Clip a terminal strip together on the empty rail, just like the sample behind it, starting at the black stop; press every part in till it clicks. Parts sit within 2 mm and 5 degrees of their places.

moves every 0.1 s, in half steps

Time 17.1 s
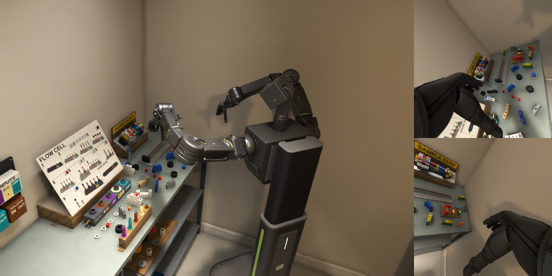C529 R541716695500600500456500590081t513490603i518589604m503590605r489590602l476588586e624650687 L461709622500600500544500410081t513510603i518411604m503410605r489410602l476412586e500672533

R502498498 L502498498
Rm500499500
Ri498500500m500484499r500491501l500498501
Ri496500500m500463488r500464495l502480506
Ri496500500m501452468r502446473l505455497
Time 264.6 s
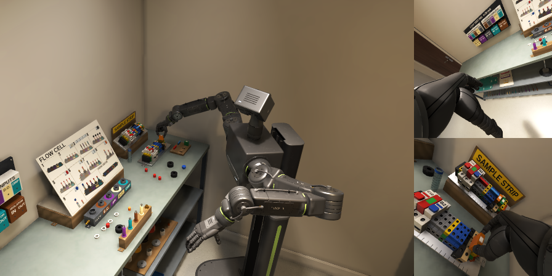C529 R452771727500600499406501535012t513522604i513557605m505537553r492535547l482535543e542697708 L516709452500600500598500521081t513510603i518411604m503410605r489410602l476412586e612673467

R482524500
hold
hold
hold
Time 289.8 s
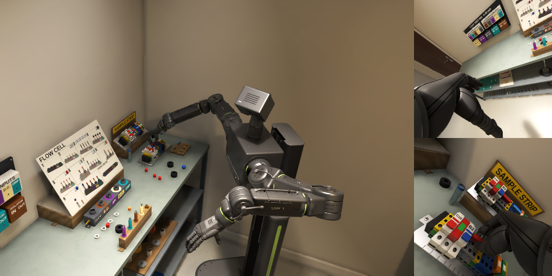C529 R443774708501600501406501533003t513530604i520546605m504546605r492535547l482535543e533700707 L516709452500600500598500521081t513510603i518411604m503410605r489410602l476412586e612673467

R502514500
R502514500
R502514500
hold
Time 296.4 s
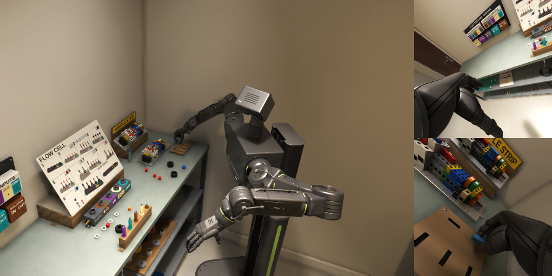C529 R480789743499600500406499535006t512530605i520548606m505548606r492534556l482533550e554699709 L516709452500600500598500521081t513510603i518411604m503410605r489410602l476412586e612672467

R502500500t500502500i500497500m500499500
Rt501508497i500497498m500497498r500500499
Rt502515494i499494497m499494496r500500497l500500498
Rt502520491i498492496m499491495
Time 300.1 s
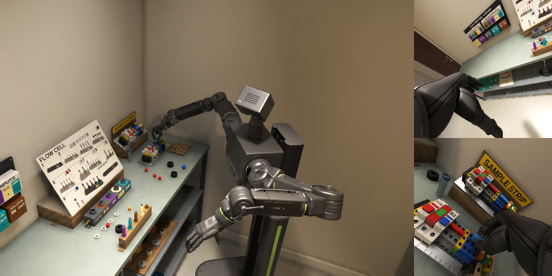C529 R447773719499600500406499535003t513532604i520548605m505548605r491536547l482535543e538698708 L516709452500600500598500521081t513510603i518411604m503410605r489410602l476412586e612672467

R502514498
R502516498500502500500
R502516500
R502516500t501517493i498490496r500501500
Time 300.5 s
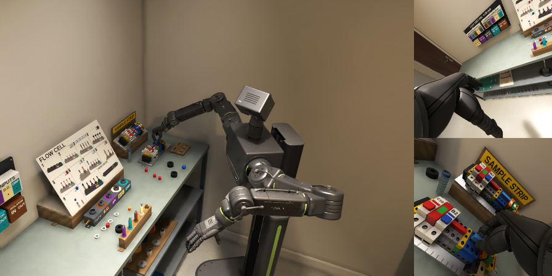C529 R447776719499600500407499537003t513532604i520548605m505548605r491536547l482535543e537699707 L516709452500600500598500521081t513510603i518411604m503410605r489410602l476412586e612672467

R502514500
hold
hold
R502500500
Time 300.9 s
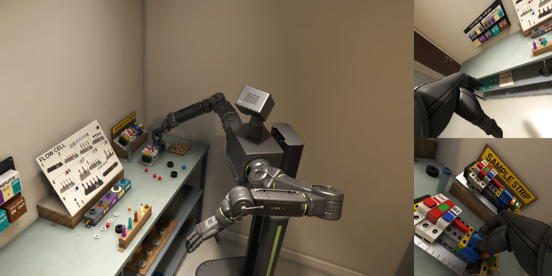C529 R447778719499600500407499537003t512532604i519547605m505548605r491536547l482535543e536699707 L516709452500600500598500521081t513510603i518411604m503410605r489410602l476412586e612672467

hold
hold
R502504500t502521491i498488495m499490495
R502510500m499489495
R503514503t502522490
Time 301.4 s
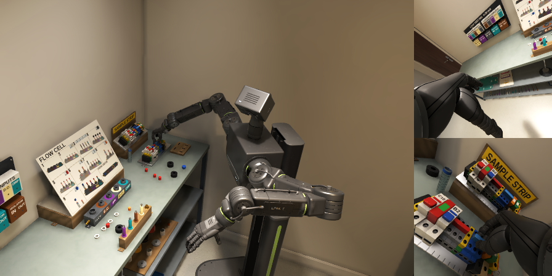C529 R447778719498600500407499537002t512532604i519547605m504547605r491536547l482535543e536699707 L516709451500600500598500521081t513510603i518411604m503410605r489410602l476412586e612672467

R503516503
R503518503
R503520503
R503518505
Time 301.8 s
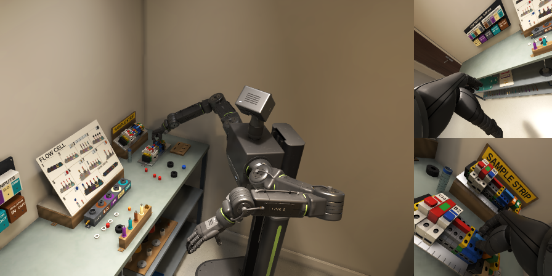C529 R447778719498600500407498537002t512532604i519547605m504547605r491536547l482535543e535699707 L517709451500600500598500521081t513510603i518411604m503410605r489410602l476412586e612672467

hold
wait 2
R502510502t503523490
R502502502t502517493i499491497m500492496
R502500502t501506498i500497499m500497499
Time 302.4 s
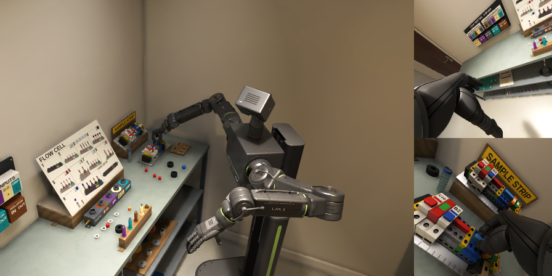C529 R447778719498600500407498537003t512532604i520548605m504548605r491536547l482535543e535700707 L517709451500600500598500521081t513510603i518411604m503410605r489410602l476412586e612672467

R502498502t500499500i500501500m500501500
Rt500499500i499501500m500501500
Rt500499500i499502500m500502500
Rt500498500i500502500m500502500
Rt500495500i500505500m500505500r500499501l500500501
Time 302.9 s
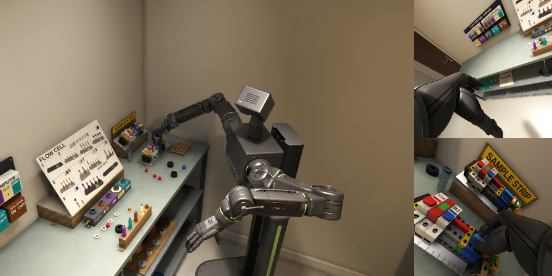C529 R447778719499600500407499537008t512529604i519550605m504550605r491536547l482535543e536699707 L516709452500600500598500521081t513510603i518411604m503410605r489410602l476412586e612672467

Rt500495500m501504500r500500503l500500502
Rr500499504l500498504
Ri501501500l501497504
R502488498r500497504l501498504
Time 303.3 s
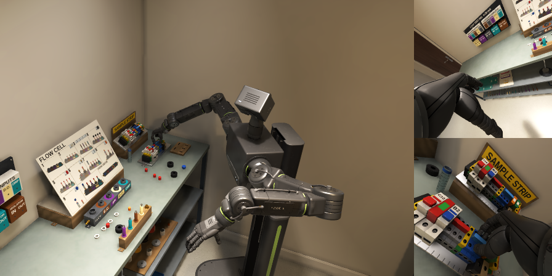C529 R447778719499600500407499537016t512525604i520554605m505554605r491535551l482533547e536699707 L516709452500600500598500521081t513510603i518411604m503410605r489410602l476412586e612672467

R502468498r500498503l501500503
R504438501t500495500i500505500m500505500r500499503
R506408501t500489500i500511500m500511500l500500501
R518384504t500484500i500516500m500516500l500500501e554476508
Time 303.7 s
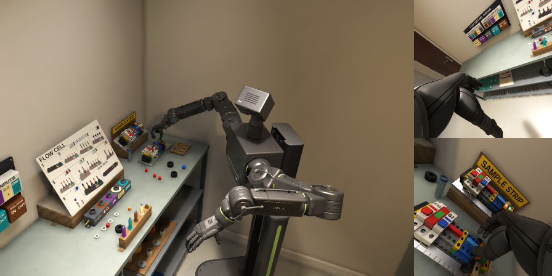C529 R448768719499600500407499537030t512518605i520561606m505561605r492534555l482533550e539697708 L516709452500600500598500521081t513510603i518411604m503410605r489410602l476412586e612672467

R536372506r500500501e570476507
R565378512
R596400519
R620428524
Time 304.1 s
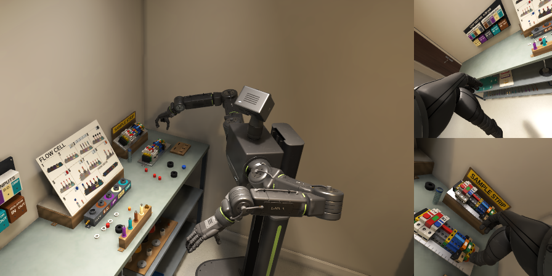C529 R458750722499600500407498537049t512508604i520570605m505570605r492534555l482533550e551693709 L516709452500600500598500521081t513510603i518411604m503410605r489410602l476412586e612673467

R629454527
R620474524
R600488520
R571496514e561492485
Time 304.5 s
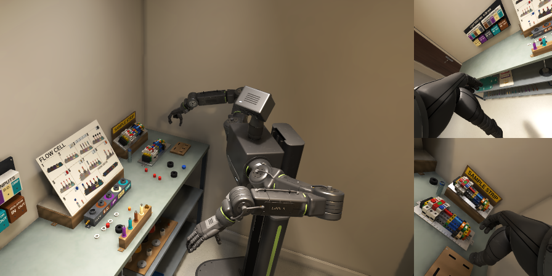C529 R476746725498600500407498537050t512508604i520570605m505570605r492534555l482533550e569687706 L517709452500600500598500521081t513510603i518411604m503410605r489410602l476412586e612673467

R539500507
hold
hold
R502500500
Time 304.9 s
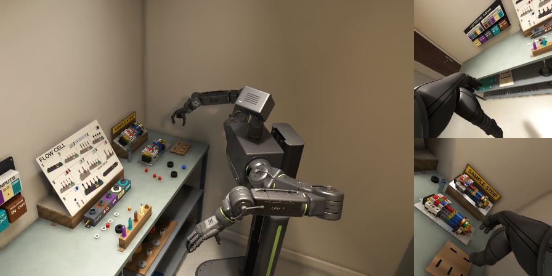C529 R479746726499600500407499537050t512508604i520570605m505570605r492534555l482533550e574687705 L516709452500600500598500521081t513510603i518411604m503410605r489410602l476412586e612673467

hold
hold
hold
hold
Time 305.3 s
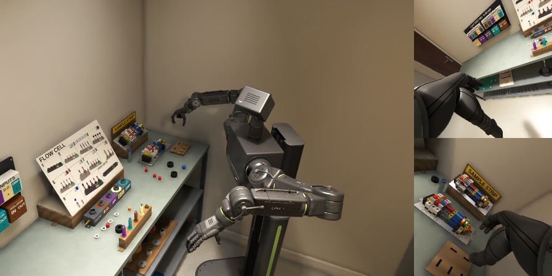C529 R479746726499600500407499537050t512508604i520570605m505570605r492534555l482533550e574687705 L516709452500600500598500521081t513510603i518411604m503410605r489410602l476412586e612673467

hold
hold
hold
hold
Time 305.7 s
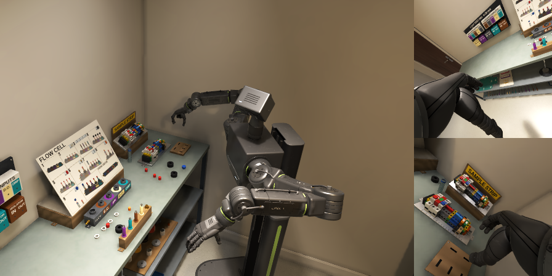C529 R479746726499600500407499537050t512508604i520570605m505570605r492534555l482533550e574687705 L516709452500600500598500521081t513510603i518411604m503410605r489410602l476412586e612673467

done
